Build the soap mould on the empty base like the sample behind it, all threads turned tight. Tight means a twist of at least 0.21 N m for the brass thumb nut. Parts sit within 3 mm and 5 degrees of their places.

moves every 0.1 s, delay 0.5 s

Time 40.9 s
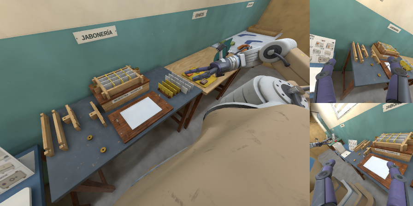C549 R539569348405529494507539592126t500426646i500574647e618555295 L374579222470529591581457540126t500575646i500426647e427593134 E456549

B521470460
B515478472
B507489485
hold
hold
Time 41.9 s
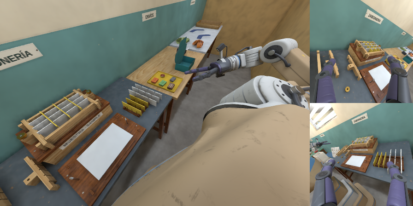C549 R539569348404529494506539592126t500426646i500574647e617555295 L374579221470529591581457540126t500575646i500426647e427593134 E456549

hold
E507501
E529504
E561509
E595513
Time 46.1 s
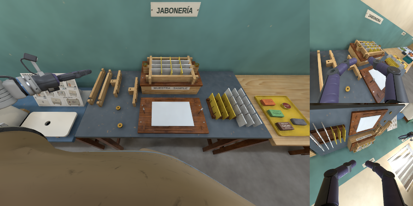C557 R618576262448544574418450473020t500478646i500515646e618531165 L427576334563529572576458451016t500521644i500488643e378590244 E515557

R490533519489496483500t500498501
R490533518489496484500
R489534518489496484500
R489533518490496484500
R490529516491496485500i500501500
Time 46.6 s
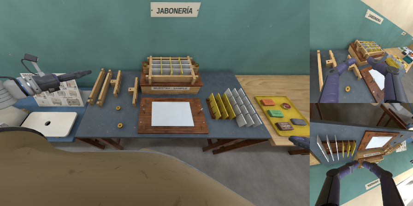C557 R613596271459571558409470473008t500485645i500510645e629531180 L427576334563529572576458451027t500522646i500479647e379590244 E515557

R492524513492497488500
R494518509494498490500
R496510505497499493500
R498504502
R499501499499500499500
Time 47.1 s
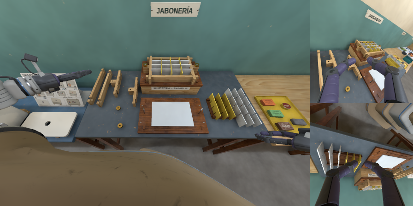C557 R608615281478589540406491469015t500484646i500515647e638542205 L427576334563529572576458451027t500522646i500479647e378590244 E515557

hold
hold
hold
hold
R500498499 L500498498
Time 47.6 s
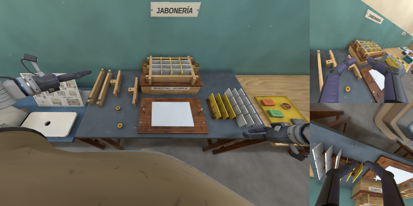C557 R606622285489594533406500466016t500484646i500516647e639547216 L427576334563529572576458451027t500522646i500479647e379590243 E515557

R500498498
hold
hold
hold
L500498499
L501498500499500498500
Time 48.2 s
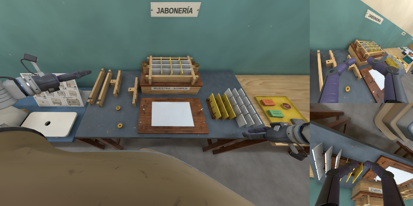C557 R606622284489594532406500466016t500484646i500516647e639547216 L427576334563529572576457451027t500522646i500479647e379590243 E515557

L505498501497501495500
L509498503494502491500
L513497505491502487500e501504515
L517497506489502484500e503505519
L520496507486503482500e503504521
L524496507482505480500e503502525
L527496507479505479500e503501528
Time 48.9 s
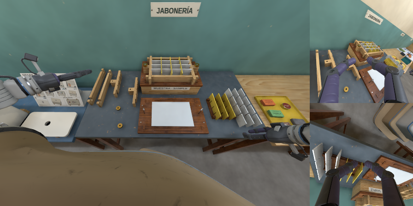C557 R606622284489594532406500466016t500484646i500516647e639547216 L429576334565528570573452452027t500522646i500479647e378590245 E515557

L530495508475506478500e503500531
L532495508471507478500e503497534
L534496507467507479500e504495536
L534497505465507482500
L534498505461507484500
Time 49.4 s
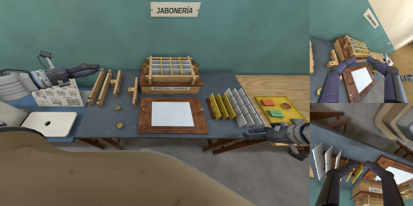C557 R606622284489594532406500466016t500484646i500516647e639547216 L440574338577523559550420466027t500522646i500479647e380592258 E515557

L533500505457506487500e505484538
L530503504455504492500e503480536
L526506505452501495500e503477535
L521509506450498499500e503475533
L514512508450494502500e502472530
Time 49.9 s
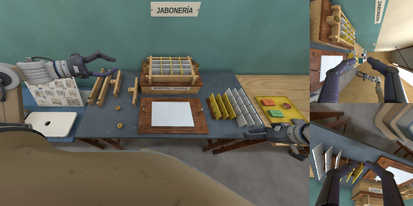C557 R606622284489594532406500466016t500484646i500516647e639547216 L459573342592519535514403518027t500522646i500479647e383589277 E515557

L508515510449490505500e502469529
L500517513450486509500e501467525
L494518513456483512500e501467521
L490519512464481516500e501466518
L488520510475482519500e501467515
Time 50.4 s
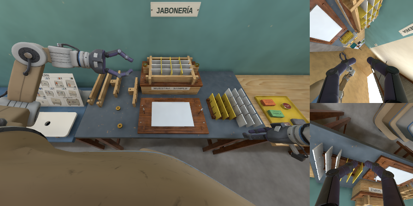C557 R606622284489594532406500466016t500484646i500516647e639547215 L473577344595530511505450587027t500522646i500479647e384577294 E515557

L484519510483483521500e502468513
L477518511488481521500e500467510
L470515513491479521500e500469507
L465512514493478519500e500471505
L461509514494477517500e500474504
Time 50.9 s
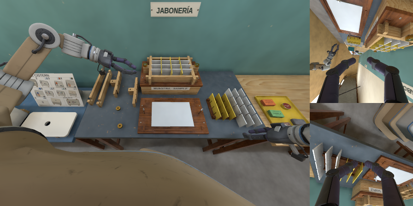C557 R606622284489594532406500466016t500484646i500516647e639547215 L472588351584555504478526594027t500522646i500479647e384559304 E515557

L458506514496476516500e499475501
Re500500503 L456503512498476514500e498476498
L456501511499477512500e496479496
L457499509500478511500e497482496
L459497508501479510500e499483497
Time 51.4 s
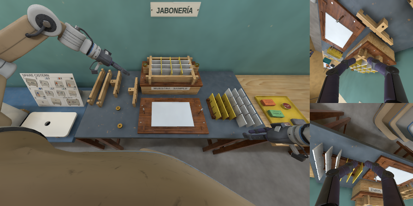C557 R606622284489594532406500466016t500484646i500516647e639547215 L456598359554582517436528572027t500522646i500479647e383543307 E515557

L462496506501481508500e498486496
L466496504501483506500e498488496
L469496502502485505500e498490496
L474496501502487504500e499491497
L480496500501490503500e500493498
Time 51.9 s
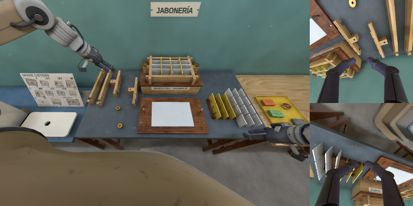C557 R606622284489594532406500466016t500484646i500516647e639546215 L432599367524592531407512536027t500522646i500479647e380532304 E515557

L485496500501492503500e500496499
L490497500501495502500e501496500
L495498499e501499501
Le501500501
hold
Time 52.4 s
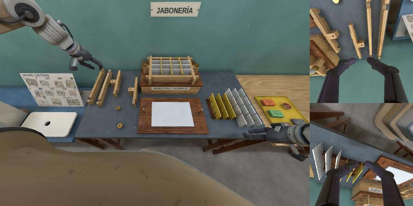C557 R606622284489594532406500466016t500484646i500516647e639546215 L415598369505592538400502508027t500522646i500479647e378527301 E515557

hold
hold
L496505501
L491513504
L486522507501499500500
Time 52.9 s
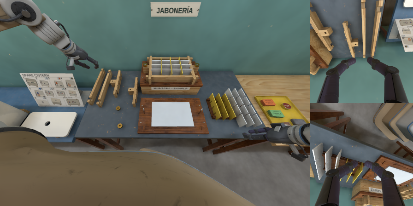C557 R606622284489594532406500466016t500484646i500516647e639546215 L411597370501592539400500502027t500522646i500479647e378526301 E515557

L482529510
L478536512
L476539514
L475540514
L476539514
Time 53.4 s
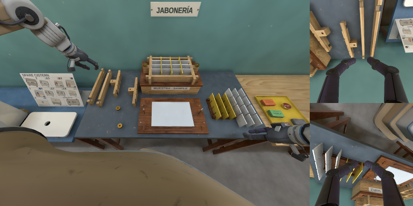C557 R606622284489594532406500466016t500484646i500516647e639546215 L408603372501592539400500502027t500522646i500479647e378529301 E515557

L480536511501500501500
L485530508
L492523504
L497516501
L500507499
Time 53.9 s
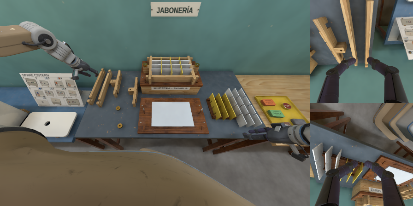C557 R606622284489594532406500466016t500484646i500516647e639546215 L395624380501592538400500502027t500522646i500479647e380538304 E515557

hold
hold
hold
hold
hold
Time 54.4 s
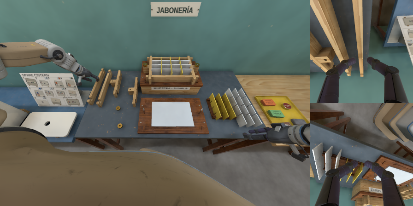C557 R606622284489594532406500466016t500484646i500516647e639546215 L391636382500592539400500502027t500522646i500479647e383544307 E515557

L501498499
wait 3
L500503499e505500505
L500509499
L500513499
L500515498
L501512499
L500509499
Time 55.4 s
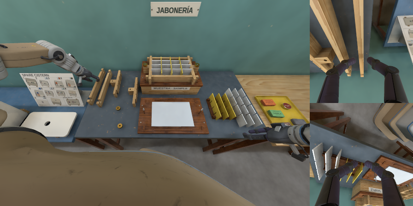C557 R606622284489594532406500466016t500484646i500516647e639546215 L391636382500592539400500502027t500522646i500479647e384544307 E515557

L500505498
hold
hold
Lt500494500i500505500
L500498499
